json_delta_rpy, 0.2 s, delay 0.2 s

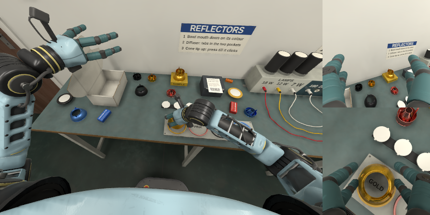R 430 -43 859, 43 28 -86, 55 -83 0, 65, tips 19 -41 131, 19 40 131, -19 42 131, -19 -42 131. L 492 220 1187, 89 -44 -7, -44 -90 4, 112, tips 19 66 131, 19 -66 131, -19 -66 131, -19 66 131. Base. Camera 125 5 1362, 58 4 -82, 7 -100 0

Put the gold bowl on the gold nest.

{"right": {"position": {"x": -0.7, "y": -1.1, "z": -6.7}, "grip": 0.61, "thumb": {"thumb_x": 0.0, "thumb_y": -3.4, "thumb_z": 0.0}, "index": {"index_x": 0.0, "index_y": 3.7, "index_z": 0.0}, "middle": {"middle_x": 0.0, "middle_y": 3.0, "middle_z": 1.0}, "ring": {"ring_x": 0.0, "ring_y": -2.5, "ring_z": 1.0}}, "left": {"position": {"x": 0.3, "y": 0.2, "z": -0.2}}}
